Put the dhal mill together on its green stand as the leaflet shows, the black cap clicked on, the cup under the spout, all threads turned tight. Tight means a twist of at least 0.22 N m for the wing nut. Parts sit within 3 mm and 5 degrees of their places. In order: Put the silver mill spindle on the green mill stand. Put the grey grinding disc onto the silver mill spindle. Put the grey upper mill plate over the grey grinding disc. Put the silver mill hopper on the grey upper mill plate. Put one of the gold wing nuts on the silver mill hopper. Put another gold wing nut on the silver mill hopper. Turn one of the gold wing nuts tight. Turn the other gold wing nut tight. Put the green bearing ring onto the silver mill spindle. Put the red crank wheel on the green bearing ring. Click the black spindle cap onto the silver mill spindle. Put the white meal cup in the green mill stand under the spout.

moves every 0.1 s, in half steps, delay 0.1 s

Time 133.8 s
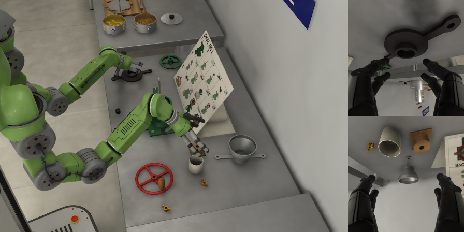C545 R526787503570571504495500600126t519426647i518574647m482574646r482426646e427775458 L448810640530571564409500542071t519543646i518456647m482456647r482544646e376782546

L502530506
L500524503
L498512501
L499504498
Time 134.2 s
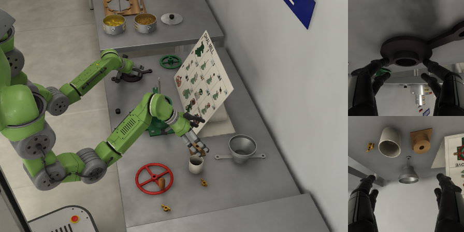C545 R526787503570571504495500600126t519426647i518574647m482574646r482426646e427775458 L449815641530571564409501542071t519543646i518456647m482456647r482544646e376783547

hold
Lt500497500i500503500m500503500r500497500
Lt500491500i500508500m500508500r500491500
Lt500488500i500512500m500512500r500488500
Lt500488500i500512500m500512500r500488500
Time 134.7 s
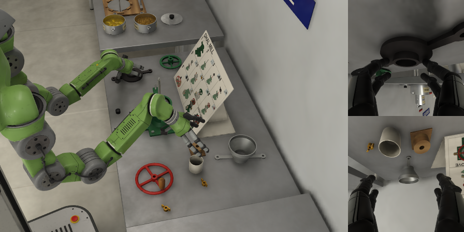C545 R526787503570571504495500600126t519426647i518574647m482574646r482426646e427775458 L449815641530571564409501542063t519538646i518460647m482461647r482539646e376783547

Lt500488500i500512500m500512500r500488500
Lt500501500i500512500m500512500r500488500
Li500500499m500512500r500488500
Li500499499m500512500r500488500
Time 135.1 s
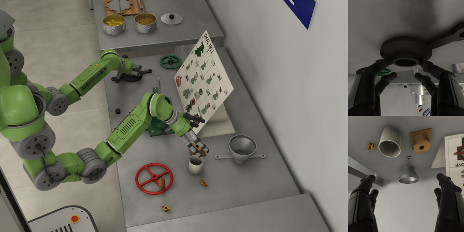C545 R526787503570571504495500600126t519426647i518574647m482574646r482426646e427775458 L449815641531571564409501542051t518535647i518467647m482477647r482523647e376783547

Lt500490499i500509498m500507498r500494498
Lt500478495i500527493m500520491r500481491
Lt500468489i500543483m500531481r500470482
Lt500467487i500545480m500529481r500471482
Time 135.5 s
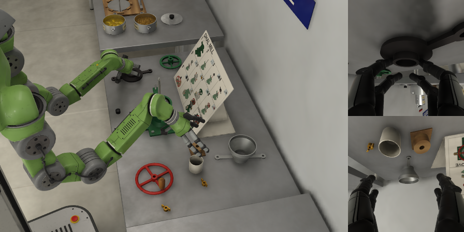C545 R526787503570571504495500600126t519426647i518574647m482574646r482426646e427775458 L449815641530571564409501542048t518531647i518467646m482495640r482506640e376783547

Lt500466486i500548478m500522486r500477486
Li500547479r500478488
Lt500466487
Lm500522487r500478487
hold
R502500499
R511502501 L500490497
R525506503 L502476496
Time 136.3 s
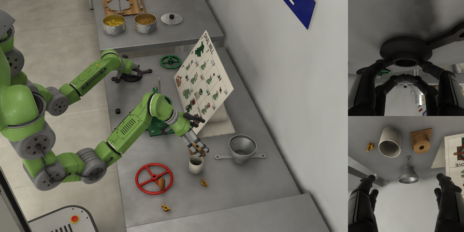C545 R527787503570571504495500600126t519426647i518574647m482574646r482426646e428775458 L449815641530571564409501542047t518531646i518467646m482495640r482505640e376783547

R549512504500500497500 L504452492500504500500
R569518507501500494500 L509428485502510499500
R580522508501500494500 L516416469502518499500
R587524510501500494500 L524416456502526499500
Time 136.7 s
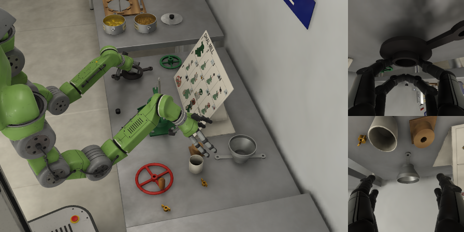C545 R540791506572570503495500600126t519426647i518574647m482574646r482426646e435772461 L450805638534571562412500548047t518530646i518467646m482495640r482505640e376782547

R587522510501500494500 L532416447500534500500
R579520509501500494500 L537420440500538500500
R559514507 L540418438500540500500
R538510503 L540418438500540500500
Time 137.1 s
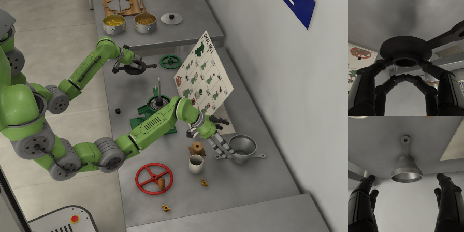C545 R557796508573568503496500600126t519426647i518574647m482574646r482426646e446766465 L458790627548571552427500568047t518530646i518467646m482495640r482505640e377779546

R517502499500500497500 L540418438499542498500
L539416436499542498500
L539418436499542498500
L539418436502542499500
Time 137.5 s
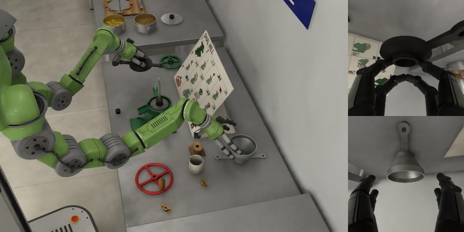C545 R559796508574567503496500600126t519426647i518574647m482574646r482426646e447765466 L467775614561571536449501586047t518530646i518467646m482495640r482505640e381774549

L542418437502542499500
L542418437500542500500
L542418437499542498500
L539420436499542498500
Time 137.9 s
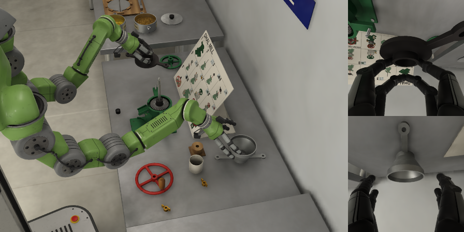C545 R559796508574567503496500600126t519426647i518574647m482574646r482426646e447765466 L476760602569571518475500597047t518530646i518467646m482495640r482505640e388766553

L538420435499542498500
L538424435500542500500
L534430433500542500500
L530438431500542500500e540452512
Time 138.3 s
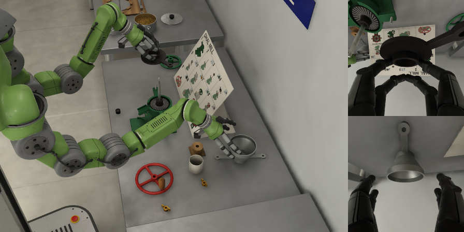C545 R559796508574567503496500600126t519426647i518574647m482574646r482426646e447765466 L484746588571570497504500600047t518530646i518467646m482495640r482505640e395756556

L525448432500540500500e536462510
L520460431500538500500
L512474432499534498500
L504488431499532498500
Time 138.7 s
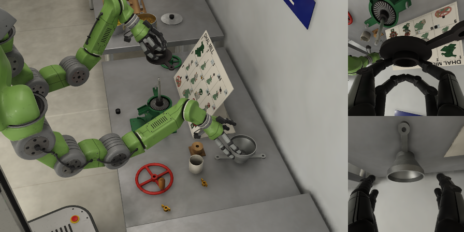C545 R559796508574567503496500600126t519426647i518574647m482574646r482426646e447765466 L488739576568570481527500596047t518530646i518467646m482495640r482505640e401750556

L496504427500532500500
L492518428500532500500
L492536438500526500500
L493550452500520500500
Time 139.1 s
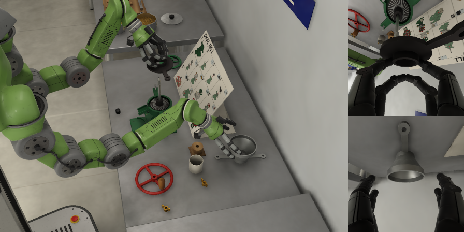C545 R559796508574567503496500600126t519426647i518574647m482574646r482426646e447765466 L488742561563570466548500588047t518530646i518467646m482495640r482505640e401752552

L495564474498512501500
L494572489
L496576498
L496576498
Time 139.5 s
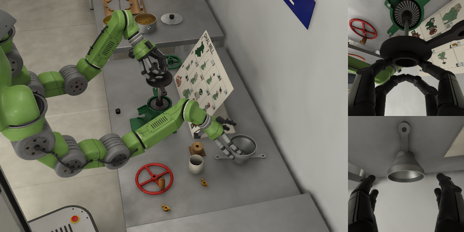C545 R559796508574567503496500600126t519426647i518574647m482574646r482426646e447765466 L488756557560570461554501584047t518530646i518467646m482495640r482505640e397761549

L496574498
L494570499
L497552500
L497534500
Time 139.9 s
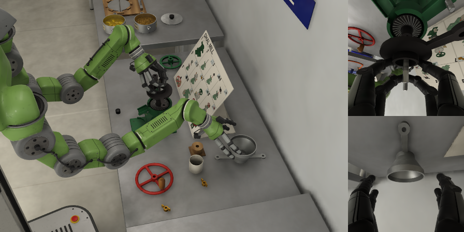C545 R559796508574567503496500600126t519426647i518574647m482574646r482426646e447765466 L487772557560570461554501584047t518530646i518467646m482495640r482505640e393768547

L497512500
hold
L496494498
hold
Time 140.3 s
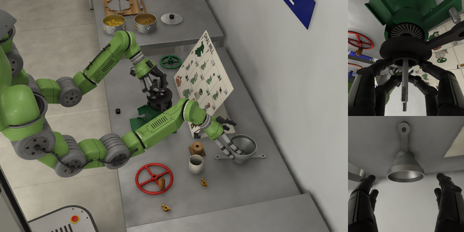C545 R559796508574567503496500600126t519426647i518574647m482574646r482426646e447765466 L488775557560570461554501584047t518530646i518467646m482495640r482505640e392770546

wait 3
R497496500
hold
hold
R496498498
hold
L497496500
L497498500503500500500
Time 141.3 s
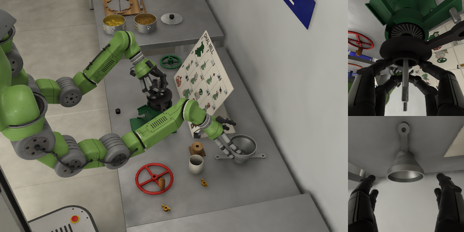C545 R559796508574567503496500600126t519426647i518574647m482574646r482426646e447765466 L488775557560570461554501584047t518530646i518467646m482495640r482505640e392770546

L497500500
L496502498
L496506498500502500500
L497512500
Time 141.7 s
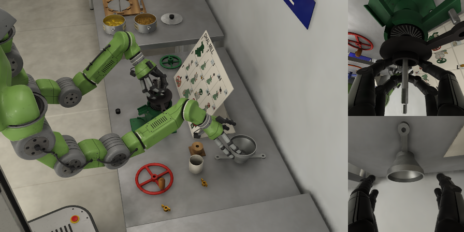C545 R559796508574567503496500600126t519426647i518574647m482574646r482426646e447765466 L487777557560570462554500584047t518530646i518467646m482495640r482505640e392770546

L497516500
L497518500
L496520498
L496524498
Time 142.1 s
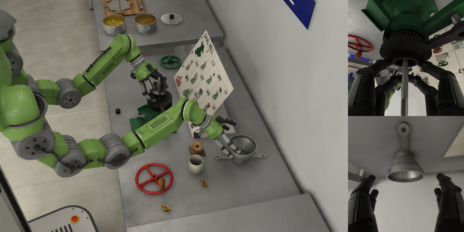C545 R559796508574567503496500600126t519426647i518574647m482574646r482426646e447765466 L488781557560570461554500584047t518530646i518467646m482495640r482505640e391772545

L496522498
L497514500
L497506500
hold
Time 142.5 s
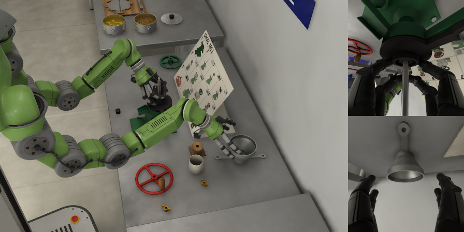C545 R559796508574567503496500600126t519426647i518574647m482574646r482426646e447765466 L488786557560570461554500584047t518530646i518467646m482495640r482505640e389773545

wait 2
L499498498t500482495i500526493m500512494r500488494
Lt500499500i500501500m500501500r500499500
Lt500501500i500499500m500499500r500501500
Lt500501500i500499500m500499500r500501500
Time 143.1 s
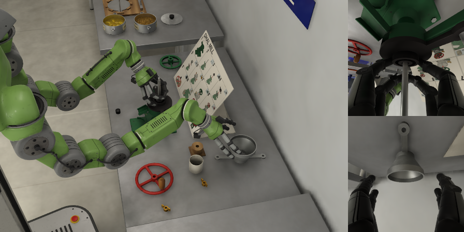C545 R559796508574567503496500600126t519426647i518574647m482574646r482426646e447765466 L488786557560570461554500584052t519533647i518464647m482493641r482507641e390773545

Lt500501500i500499500m500499500r500501500
Lt500502500i500498500m500498500r500502500
Lt500509500i500492500m500484503r500516503
Lt500513500i500488500m500471505r500529505
Lt500509500i500492500m500472504r500528504
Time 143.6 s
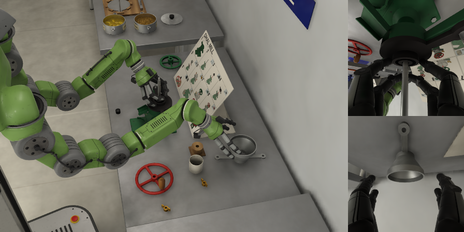C545 R559796508574567503496500600126t519426647i518574647m482574646r482426646e447765466 L488786557560570461554500584071t519543647i518456647m482473646r482526645e390773545

Lt500502500i500497500m500481502r500519502
Lt500497500i500502500r500509501
Li500504500m500496500r500505500
Li500504500
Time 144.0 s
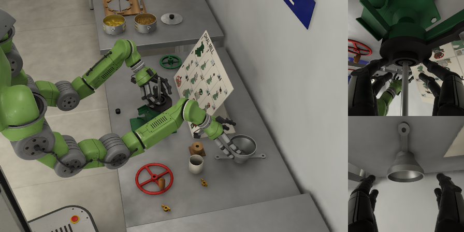C545 R559796508574567503496500600126t519426647i518574647m482574646r482426646e447765466 L488786557559571461554500584068t519542647i518457647m482460646r482540646e390773545

hold
Lm500499500
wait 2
R507500499 L494490499
R519504498 L490480503
R532510498502498499500 L480466510
R537518499 L469460519
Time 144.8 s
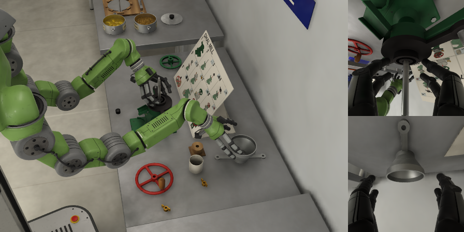C545 R563797508574567503496500600126t519426647i518574647m482574646r482426646e450763466 L486782558560571462554500584067t519542647i518458647m482459646r482541646e389773545

R533524500 L454460529500498500500
R523530500 L444466539500496500500t500497500i500503500m500503500r500497500
R510536500 L443470545500490500500t500492500i500508500m500508500r500491500
R504536499 L449472548500482500500t500488500i500512500m500512500r500488500
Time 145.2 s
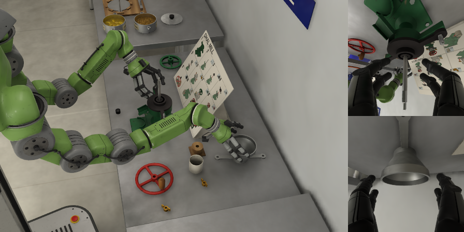C545 R568803509574567504495500600126t519426647i518574647m482574646r482426646e455760467 L477776564561570463552500585064t519540647i518460647m482461646r482540646e385771548

R502528499 L457478549501472502500t500488500i500512500m500512500r500488500
R502518499t500503500i500497500m500497500r500504500 L464480548501464502500t500498499i500503499m500503500r500497500
R499506498t500509500i500491500m500491500r500509500 L470480546500462500500t500492498i500512497m500512498r500488498
Rt500512500i500488500m500488500r500512500 L472480545500462500500t500496500i500504500m500504500r500496500
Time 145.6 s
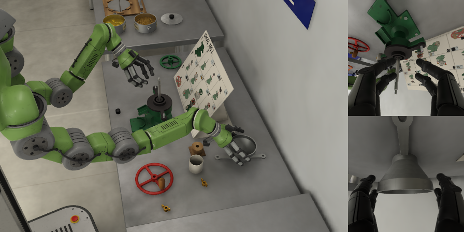C545 R569808509574567504495500600126t519428647i518572647m482572647r482428647e455759468 L469772575567571477533499594043t518529646i518471646m482471646r482529646e380772547

Rt500510500i500490499m500488500r500512500 L472482548500460500500t500494500i500507499m500507499r500493499
Rt500507500i500490499m500488500r500512500 L473480547500460500500t500501501i500499501m500498501r500502501
Rt500505500i500489500m500488500r500499500 L472480548500460500500t500501501r500502501
Rt500505500i500488500m500501500 L472480548500460500500t500501500
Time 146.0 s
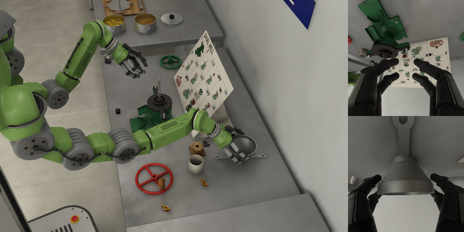C545 R569808509574567504495500600098t518442647i518556647m482560646r482438646e455760468 L463767586571571498502500600033t518525647i518476646m482476646r482524646e376773546

Rt500506500i500488500r500499501 L473482547501462502500e500504503
R498498497t500507500i500488500 L473480547501462502500
Rt500503500i500499500m500498500 L475480545500462500500
Ri500490500m500487502r500513502 L477482541500464500500
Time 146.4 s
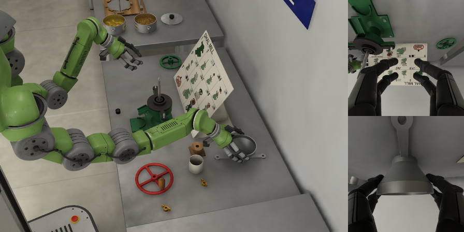C545 R569809509574567504495500600087t519446647i518550647m482562646r482436647e455760468 L458764596569571515479500598034t518525646i518475646m482475647r482525647e376773547

Rt500509501i500479499m500476502r500523502 L481486530501472502500
Rt500515500i500470496m500469500r500530501 L486490521501480502500
Ri500471497m500471500 L492494509
Ri500472497m500472500r500530501 L497498502502496499500
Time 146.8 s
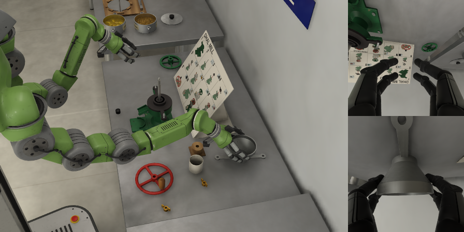C545 R569809509574567504495500600085t519447647i518548647m482558647r482438647e455760468 L455762602565571527461500592034t518525646i518475646m482475647r482525647e376772547

hold
hold
hold
R499486498e504480502 Le498492497
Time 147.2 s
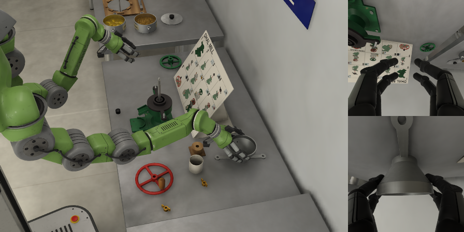C545 R569809509574567504495500600085t519447647i518548647m482558647r482438647e455760467 L455762602565571528461500592034t518525646i518475646m482475647r482525647e376773547

R496470498
R493444498500496500500
R486428498500492500500
R482406499502484499500
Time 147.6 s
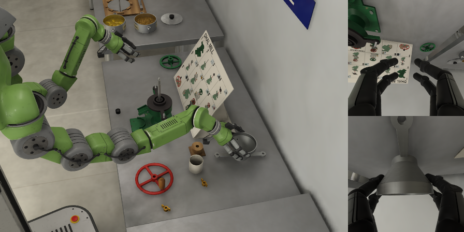C545 R567798509574567507491500600085t519447647i518548647m482558647r482438647e454759466 L455762602565571528461499592034t518525646i518475646m482475647r482525647e376772546

R473400498500478500500
R468392498500470500500
R463388496500466500500
R462386497500464500500
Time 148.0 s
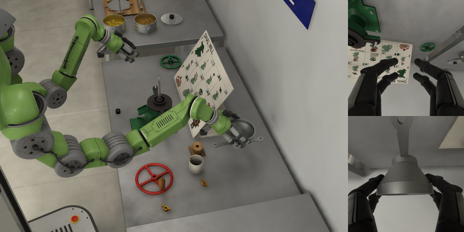C545 R562780509572567520474500596085t519447647i518548647m482558647r482438647e451760462 L455762602565571528461500592034t518525646i518475646m482475647r482525647e376772546

R460386498500462500500
R460386498502462499500
R460384498502462499500
R460388498500462500500
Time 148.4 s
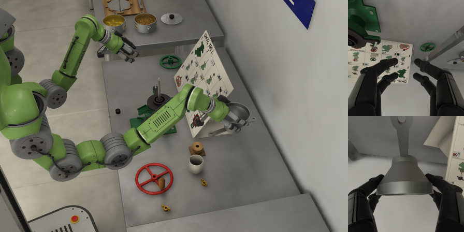C545 R554758509565567538450500587085t519447647i518548647m482558647r482438647e452755458 L455762602565571528461500592034t518525646i518475646m482475647r482525647e376772546

R457388501500462500500
R455398505500462500500
R452406510500462500500
R448418515500462500500
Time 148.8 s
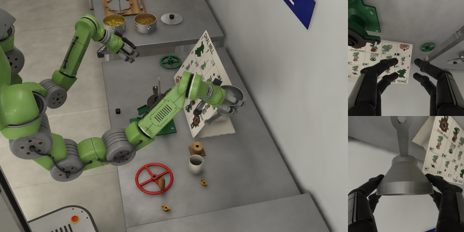C545 R544736511551567554427500568085t519447647i518548647m482558647r482438647e455745456 L455762602565571528461499592034t518525646i518475646m482475647r482525647e376772546

R443430525501462502500
R439444533501462502500
R434458539500462500500e506476508
R429472548500462500500e500486513
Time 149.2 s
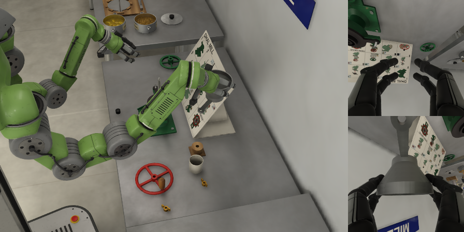C545 R533728517538567564414500550085t519447647i518548647m482558647r482438647e457739456 L455762602565571528461499592034t518525646i518475646m482475647r482525647e376772546

R424484555500460500500e495492517
R420498563500460500500
R418508567501462502500
R416514571501462502500
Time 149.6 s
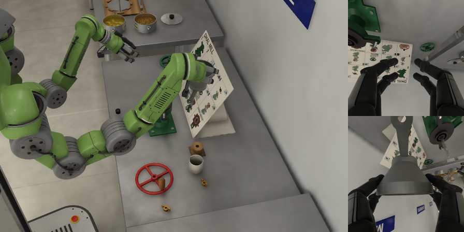C545 R517727529519567572403500526085t519447647i518548647m482558647r482438647e454738460 L455762602565571528461499592034t518525646i518475646m482475647r482525647e376772546

R414518572501462502500
R414520572500462500500
R414520572500462500500
R416520571502462499500
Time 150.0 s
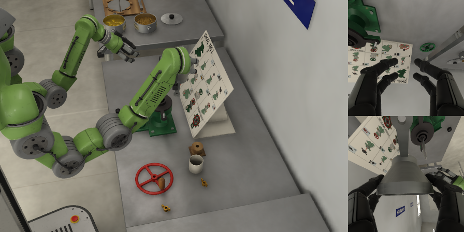C545 R500732544500567574400500500085t519447647i518548647m482558647r482438647e450740467 L455762602565571528461499592034t518525646i518475646m482475647r482525647e376772546

R421524565503464500500
R438534551501472502500
R456548535500482500500
R477562516500490500500
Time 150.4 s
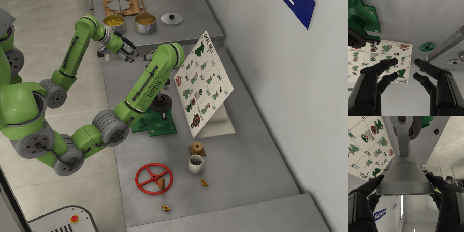C545 R486740556485567573402500480085t519447647i518548647m482558647r482438647e446743472 L455762603565571528461500592034t518525646i518475646m482475647r482525647e376772546

R491572502
R498576497i501472497m501473500r501530501
R499578496
R498576497
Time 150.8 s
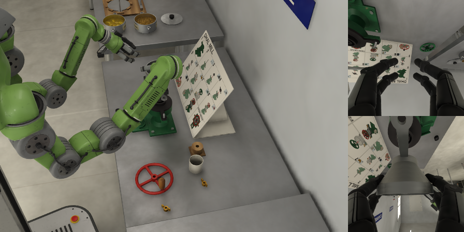C545 R485757557483567573402500478085t519447647i518548647m482558647r482438647e443753470 L455762602565571528461500592034t518525646i518475646m482475647r482525647e376772546

R498570497
R498552497
R499534496
R499514496
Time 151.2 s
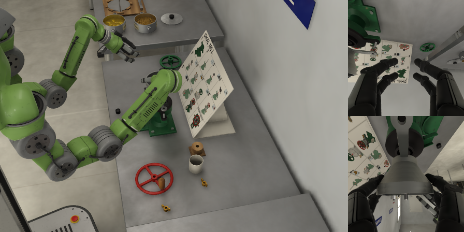C545 R485768557483567573402500478085t519447647i518548647m482558647r482438647e441759468 L455762603565571528461500592034t518525646i518475646m482475647r482525647e376772546

hold
hold
R498500497
R498502497
R498506497503500500500
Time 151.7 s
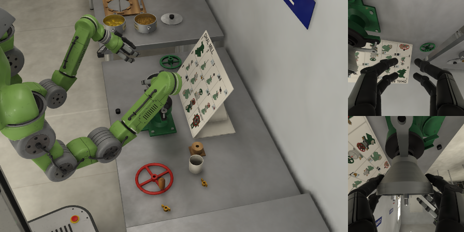C545 R485769557484567573402500478085t519447647i518548647m482558647r482438647e440759468 L455762603565571528461500592034t518525646i518475646m482475647r482525647e376772546

R498508497i501472497m501473500r501530501
R499512496i501472497m501473500r501530501
R499512496t499515501i501472497m501473500r501530501
R498514497i501472497m501473500r501530501
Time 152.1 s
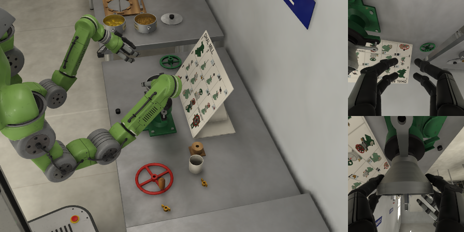C545 R485772557483566574402500478085t519447647i518548647m482558647r482438647e440761467 L455762602565571528461500592034t518525646i518475646m482475647r482525647e376772546

R498516497i501472497m501474500r501530501
R498518497i501472497m501474500r501530501
R498518497i501472497m501473500r501530501
R498514497i501472497m501473500r501530501
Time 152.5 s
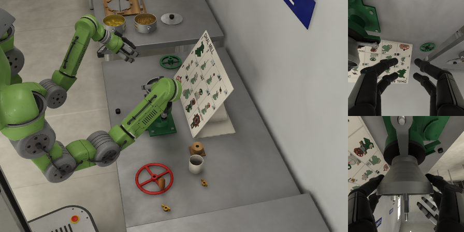C545 R485776557483566574402500478085t519447647i518548647m482558647r482438647e439763466 L455762603565571528461500592034t518525646i518475646m482475647r482525647e376772546

R499508498i501472497m501474500r501530501
R500502497i501472497m501474500r501530501
Ri501472497m501474500r501530501
Ri501472497m501473500r501530501
R498498497i501472497m501474500r501530501
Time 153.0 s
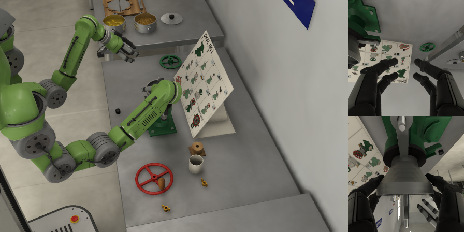C545 R485777556483566574402500478088t519446647i518549647m482560647r482436646e438763466 L455762602565571528461500592034t518525646i518475646m482475647r482525647e376772546

R498500497t499511501i501479499m501480501r501523502
Rt500504500i500493500m500493501r500508501
Rt500499500i500501500m500501500r500499500
Rt500499500i500501500m500501500r500499500
Rt500499500i500502500m500502500r500499500
Rt500498500i500502500m500502500r500499500
Rt500493500i500507500m500505500r500495500
Rt500487500i500517500m500510500r500490500
R499498498t500487500i500521500m500512500r500492500
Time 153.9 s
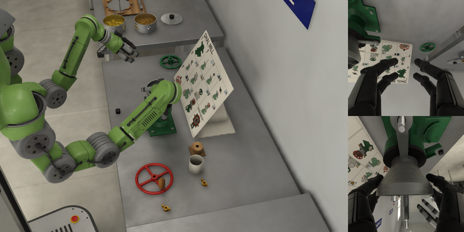C545 R485777556483566574402500478104t519438647i518558647m482566647r482430646e438764466 L455762602565571528461500592034t518525646i518475646m482475647r482525647e376772546

Rm500508500
Rt500495500m500502500
hold
hold
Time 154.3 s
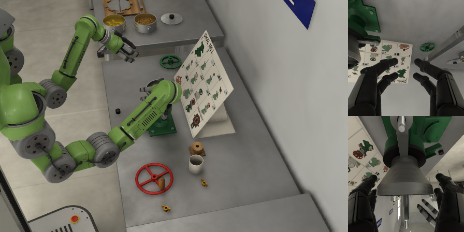C545 R485777557483566574402500478126t519428647i518573647m482573647r482426646e438764466 L455762602565571528461500592034t518525646i518475646m482475647r482525647e376772546

Rr500501500
hold
Rr500501500
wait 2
R498490497
R499480496
R501462492
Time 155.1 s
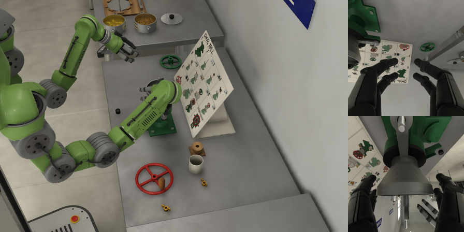C545 R485776556483566574402500478126t519428647i518573647m482573647r482427646e439763466 L455762602565571528461500592034t518525646i518475646m482475647r482525647e376772546

R502452486
R505446471
R508454455
R516468436t500499499
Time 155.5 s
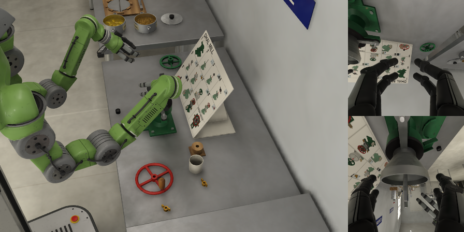C545 R486767553484566574402500479126t519428647i518573647m482573647r482427646e440760465 L455762603565571528461500592034t518525646i518475646m482475647r482525647e376772546

R525488422t500502499i500497500m500498500r500503500
R534510414500500500500t500507500i500491500m500492500r500509500
R542528411497502500500t500512500i500488500m500488500r500512500
R545542411t500511500i500489500m500489500r500512500
